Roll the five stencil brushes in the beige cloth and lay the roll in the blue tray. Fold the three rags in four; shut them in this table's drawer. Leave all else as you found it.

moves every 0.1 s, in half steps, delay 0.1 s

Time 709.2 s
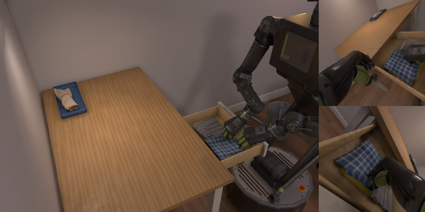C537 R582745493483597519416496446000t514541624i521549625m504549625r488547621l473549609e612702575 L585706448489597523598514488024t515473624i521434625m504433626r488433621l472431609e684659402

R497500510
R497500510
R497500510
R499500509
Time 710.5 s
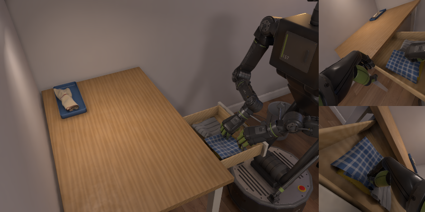C537 R581745497483597520416496446000t514541624i521549625m504549625r488547621l473549609e611701579 L585706448489597523598514488024t515473624i521434625m504433626r488433621l472431609e684659402

R500466500496500500500t501497500i500505501m500508501r499508501l499505500
R499456503492498501500t501488500i500514501m500513501r500516501l499516501
R499456503488498503500t501486500i501517500m500516500r500518500l500519501
R500456504484496504500i500515500m500512500l500512500
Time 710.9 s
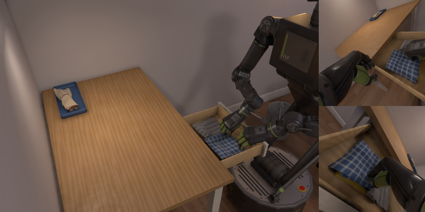C537 R581739497483597516416495446001t515538624i521552626m504556625r487554622l472555609e611701580 L585706448489597523598514488024t515473624i521434625m504433626r488433621l472431609e684659402

R500458506481496507500t500494500i500509499r500507499l501506499
R501460508481496507500l501503499
R501462508480498510500
R504464509481498512500r500501500e500492534
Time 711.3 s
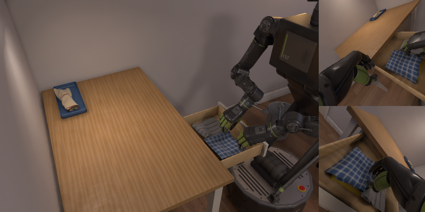C537 R580731497479598503418484445026t515526624i521567626m504567625r487568621l473568609e611700586 L585706448489597523598514488024t515473624i521434625m504433626r488433621l472431609e684659402

R509466512479498512500e504492537
R509468512480498514500
R510472513482500514500
R509478512485500510500
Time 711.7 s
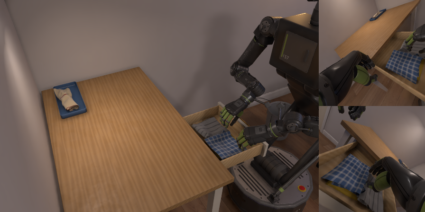C537 R581723498470595489421469447027t515526624i521568625m504568625r487568621l473570609e612699593 L585706448489597523598514488024t515473624i521434625m504433626r488433621l472431609e684659402

R507484508488498509500
R502490506
R501496504498500501500
hold
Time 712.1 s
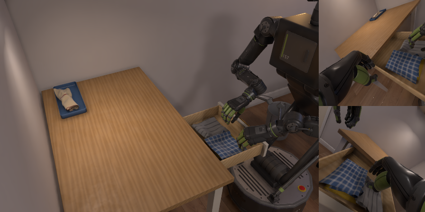C537 R582720500464591481424459450027t515526624i521568625m504568625r487568621l473570609e614698598 L585706448489597523598514488024t515473624i521434625m504433626r488433621l472431609e684659402

hold
hold
hold
R499500503
hold
R499500503
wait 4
R500498504 B500501500
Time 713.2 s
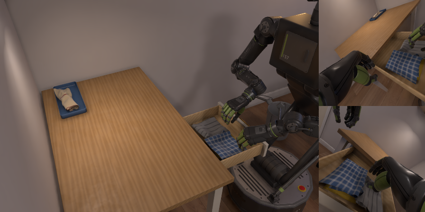C537 R582720500464591481423460450027t515526624i521568625m504568625r487568621l473570609e614698598 L585706448489597523598514488024t515473624i521434625m504433626r488433621l472431609e684659402

R498498507 B500503500
R497498510 L501498502 B500504500
R495498510 B500505500
R494498513 B500507500
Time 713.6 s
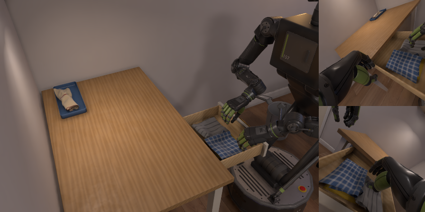C537 R582720500464591481423460450027t515526624i521568625m504568625r487568621l473570609e614697599 L586706447489597523598514488024t515473624i521434625m504433626r488433621l472431609e684659401

R495498515 B500508500
R496498517 B500509500
R493498520 B500510500
R490498523 B500511500
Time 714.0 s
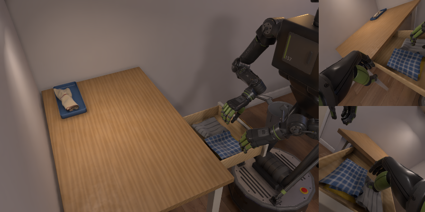C537 R582720500464592481423460450027t515526624i521568625m504568625r487568621l473570609e615696599 L587706444489597523598514488024t515473624i521434625m504433626r488433621l472431609e685659398

R490498523 B500512500
R491498525e491484525 B500513500
R491500525e489482526 B500514500
R489498526 B500515500
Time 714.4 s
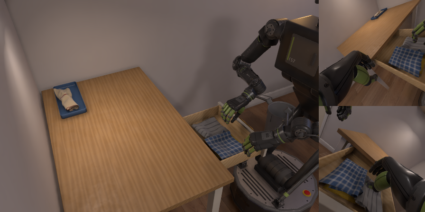C537 R582720500464591481423460450027t515526624i521568625m504568625r487568621l473570609e616694599 L589706439489597523598514488024t515473624i521434625m504433626r488433621l472431609e688659393

R488498528 B500516500
R486498531 B500516500
R488498530 B500516500
R487498533 B501517500
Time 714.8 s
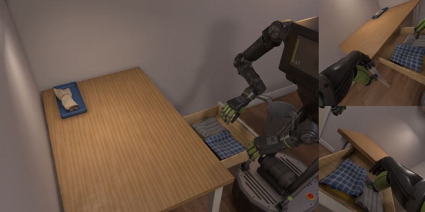C537 R582720500465592481423460450027t515526624i521568625m504568625r487568621l473570609e618688599 L593706432489597523598514488024t515473624i521434625m504433626r488433621l472431609e691659386

R487498533 B501517499
R486498531 B500517499
R486500531 B500517500
R486498531 B500517500
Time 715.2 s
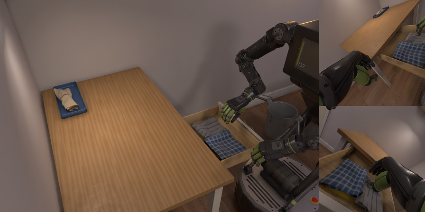C537 R582720500464592481423460450027t515526624i521568625m504568625r487568621l473570609e620683599 L595706425489597523598514488024t515473624i521434625m504433626r488433621l472431609e694659379

R486498531 B500517500
R486498531e491468527 B500517500
R488498530e491468527 B500516500
R488498528e494470524 B500516500
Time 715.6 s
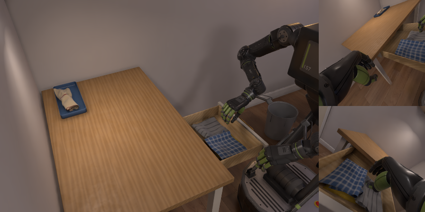C537 R582720500465592481423460450027t515526624i521568625m504568625r487568621l473570609e621678599 L598706420489597523598514488024t515473624i521434625m504433626r488433621l472431609e696659374

R488498528e496472523 B500515500
R488498528e495472521 B500514500
R491498525 B500514500
R491498525 B500513500
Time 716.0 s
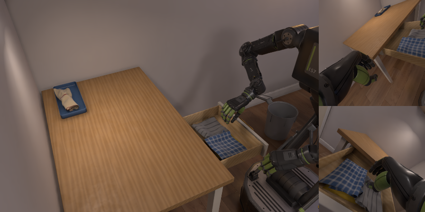C537 R582720500465592481423460450027t515526624i521568625m504568625r487568621l473570609e623672598 L601706414489597523598514488024t515473624i521434625m504433626r488433621l472431609e699659368

R492498523 B500512500
R491500521 B500511500
R492500518 B500510500
R493498516 B500508500
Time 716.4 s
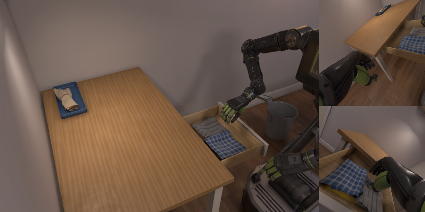C537 R582720500465592481423460450027t515526624i521568625m504568625r487568621l473570609e625667596 L603706409489597523598514488024t515473624i521434625m504433626r488433621l472431609e701659363

R494498513 B500507500
R496498512 B500506500
R497498510 B500505500
R498498507 B500503500
